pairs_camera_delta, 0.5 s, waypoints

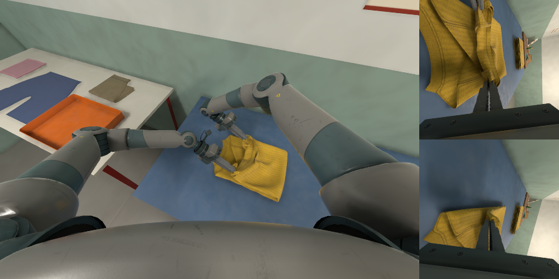R 192 -11 780, 77 57 27, 50 -29 -81, 4. L 107 145 674, 78 57 27, 50 -30 -81, 5. Base. Head 0 56. Camera 716, 0 -56 -83

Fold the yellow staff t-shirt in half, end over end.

R: position x=-6 y=+2 z=+6 rotation rx=-0.2 ry=+0.2 rz=-0.3 grip=-3 | L: position x=-6 y=+2 z=+6 rotation rx=-0.3 ry=+0.3 rz=-0.2 grip=+2 | base forward=+0 left=+0 turn_left=-0.1 | head pan=+0.1 tilt=+0.0
